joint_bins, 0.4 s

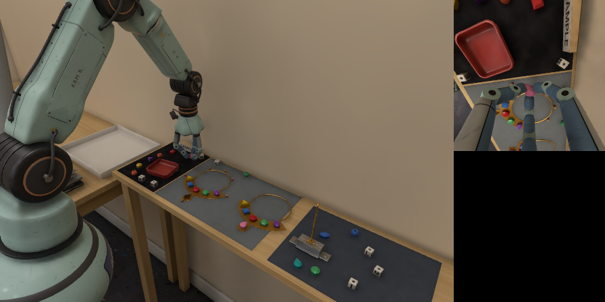R joints -29 26 110 -6 37 48, 394 230 63, 1 1 -100, 97 -24 1, 15, tips 0 -15 146, 14 8 146, -14 8 147. Torso joints 286. Camera 93 -640 608, 39 77 -50, 89 -45 0

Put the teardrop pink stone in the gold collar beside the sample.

136 117 147 129 120 177 0 128 128 128 128 128 128 128 128 128 128
